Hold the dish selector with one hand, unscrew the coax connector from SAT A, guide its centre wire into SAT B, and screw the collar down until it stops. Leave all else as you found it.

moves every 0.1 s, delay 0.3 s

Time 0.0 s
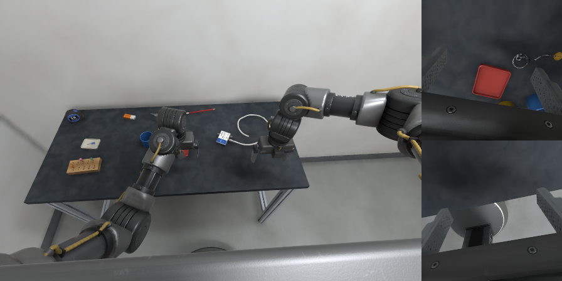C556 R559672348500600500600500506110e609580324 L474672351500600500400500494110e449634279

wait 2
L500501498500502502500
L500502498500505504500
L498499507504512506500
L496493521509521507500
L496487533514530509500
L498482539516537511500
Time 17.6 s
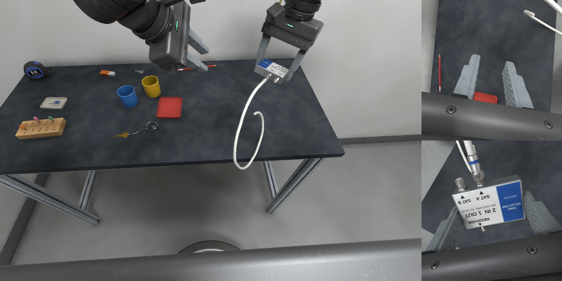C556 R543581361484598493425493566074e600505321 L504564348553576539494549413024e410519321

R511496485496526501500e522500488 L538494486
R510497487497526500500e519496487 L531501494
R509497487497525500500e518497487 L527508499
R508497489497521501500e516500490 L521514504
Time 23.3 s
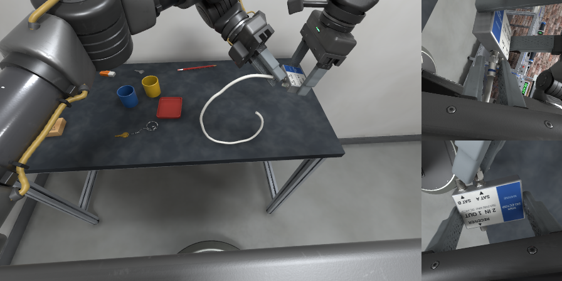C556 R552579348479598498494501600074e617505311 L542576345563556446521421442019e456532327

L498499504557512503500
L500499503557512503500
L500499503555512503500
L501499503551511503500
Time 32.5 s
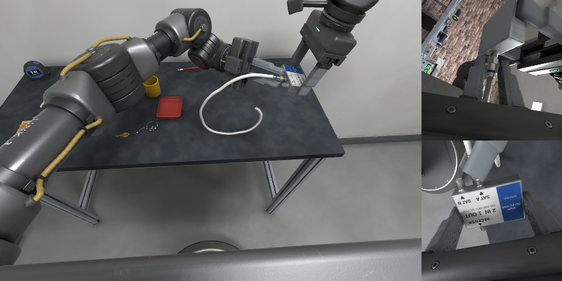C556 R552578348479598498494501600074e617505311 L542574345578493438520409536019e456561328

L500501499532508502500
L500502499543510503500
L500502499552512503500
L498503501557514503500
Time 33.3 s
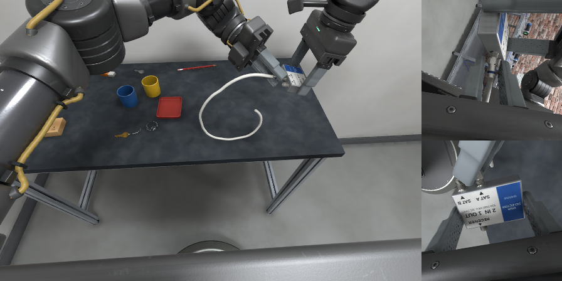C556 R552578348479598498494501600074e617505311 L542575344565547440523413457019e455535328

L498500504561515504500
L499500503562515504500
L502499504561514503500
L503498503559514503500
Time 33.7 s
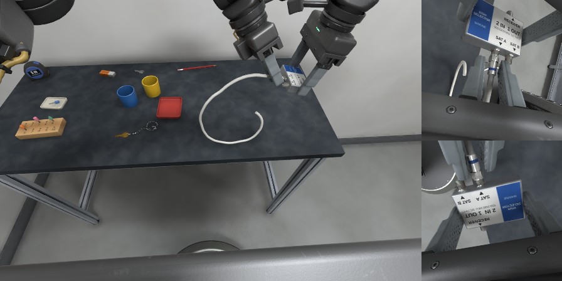C556 R553579348479598498494501600074e617505311 L541576346553585493508487401019e445510322

L503498503554513503500
L502498502547511502500e525495493
L502498502537509501500
L501498501526506501482
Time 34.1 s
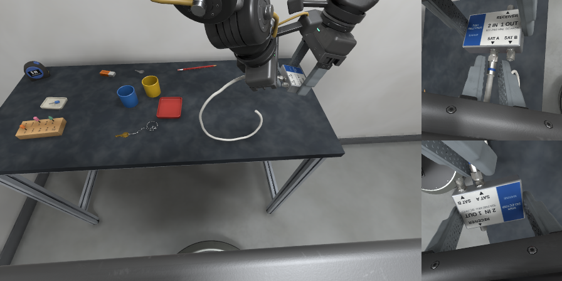C556 R552578348479598498494501600074e617505311 L541576347553569550488564424019e449500316

L500499501514503501500
L500499500
hold
L500500499498499499500
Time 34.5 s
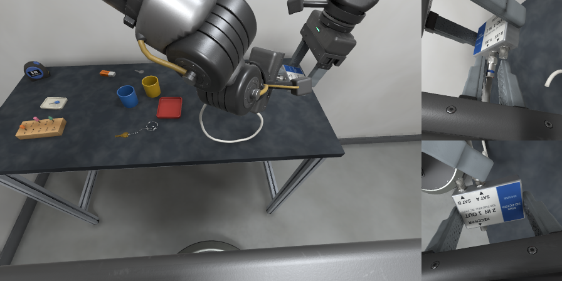C556 R552579348479598498494501600074e617505311 L542575348559542569480591463011e456501315

L500501499491498499500
L500501500481495499500
L499502499468492498500
L499502498458490497500e479499503
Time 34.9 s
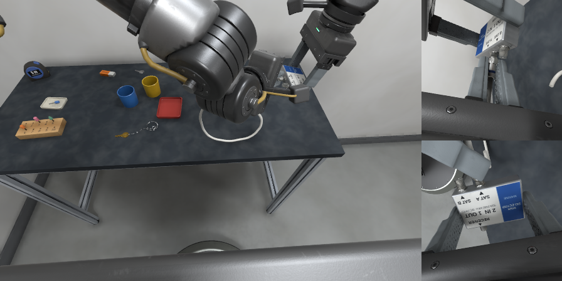C556 R552579348479598498494501600074e617505311 L542575348559541570480591464011e456502315

L499503498449488497500
L499502497443486497500
L500502496440485496500
L500501496440485496500
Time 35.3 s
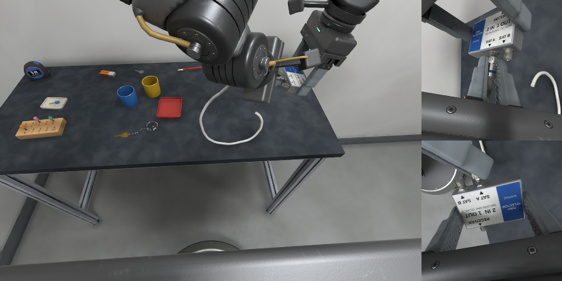C556 R553579348478598499495500600074e617506311 L541576348554564554487570430011e450500316

L501500496440485496500
L501499496439485497500
L501498495439485497500
L502497496439485497500
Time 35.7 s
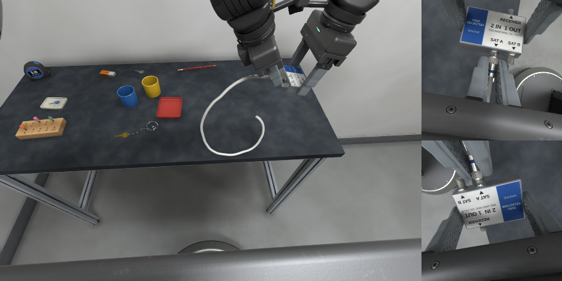C556 R552578348479598499495500600074e617505311 L541576346552585501506497400011e446511322

L502497497440485497500
L502496498441485497500
L501496498446487497500
L500497499452489497500
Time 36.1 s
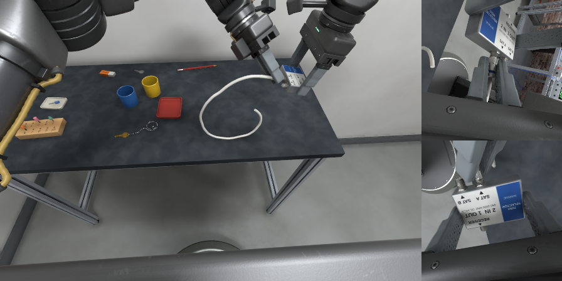C556 R552579348479598499494500600074e616505311 L541575345563553444523418448011e456536328

L500497499464492498500
L500498499474494499500
L500499499487497500500
hold
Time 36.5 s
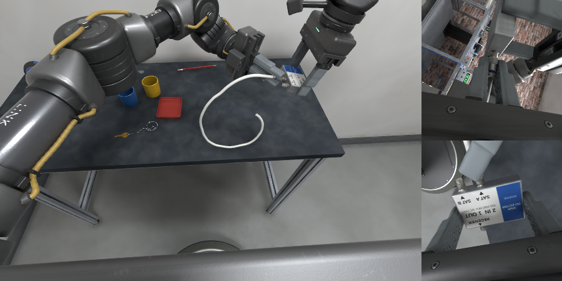C556 R553579348479598498494501600074e617505311 L542574345576504435522404519011e456557329

hold
hold
hold
L500500499
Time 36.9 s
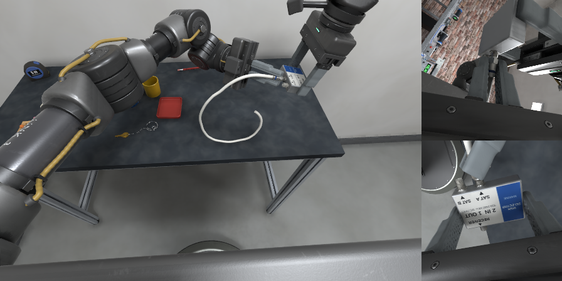C556 R552579348479598498494501600074e617505311 L542574345578493438520409536011e455562329

hold
hold
hold
L500500499500500500510
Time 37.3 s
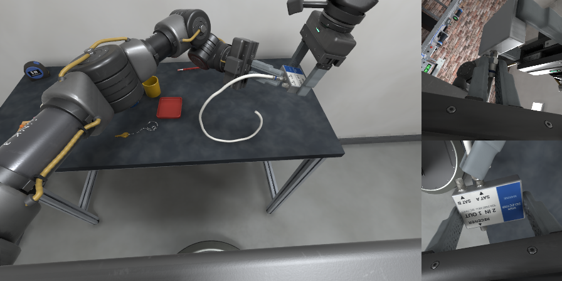C556 R552579348479598498494501600074e617505311 L542574345578493438520409536011e455562329

L500500499500500500508
hold
hold
L500500500505501500500
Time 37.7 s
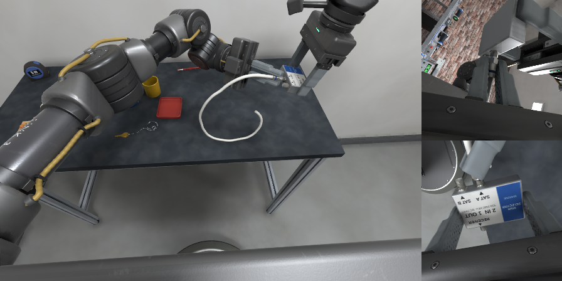C556 R552579348479598498494501600074e617505311 L542574345578493438520409536013e455562329

L500501499513503501500
L500501499525506502500
L500502499536509502500
L500502499546511503500
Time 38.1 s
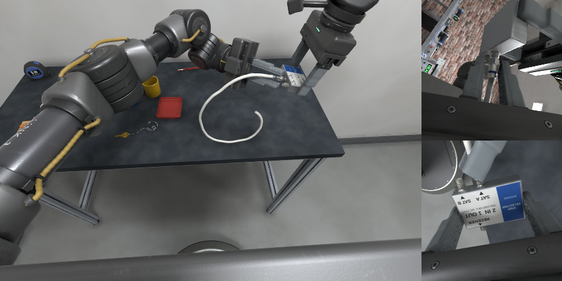C556 R552578348479598498494501600074e617505311 L542574345578494438520408534019e455561329

L499503500554513503500
L498502501558514504500
L496502502561515504500
L496502502562515504500e480444488
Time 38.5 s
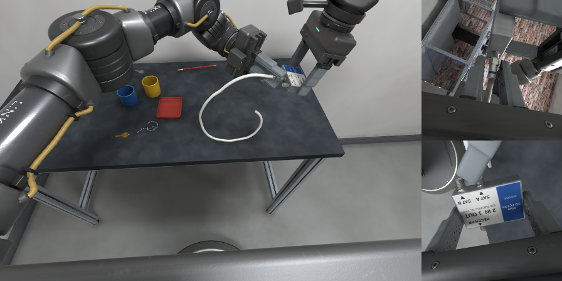C556 R552579348479598498494501600074e617505311 L542575344569532435525405479019e455539328

L496501503562515504500
L497500504562515504500
L498500504561515504500
L500501503561515504500
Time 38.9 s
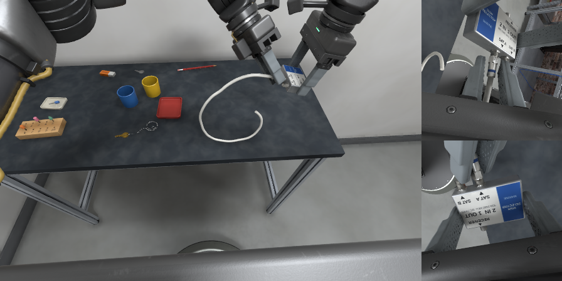C556 R552579348478598498494501600074e617505311 L541576345557574464518446418019e450522325

L503499503561515503500
L504498503558514503500
L503498503553513503500
L501498502543510502500
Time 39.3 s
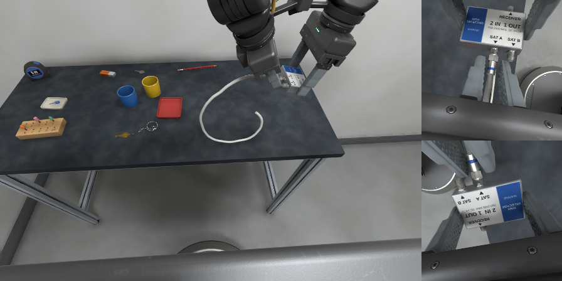C556 R552579348479598498494501600074e617505311 L541576347551581530496537407019e447502317

L501498501532508501500e520502497
L500498501520505501482
L500499500510502500500
L500499500
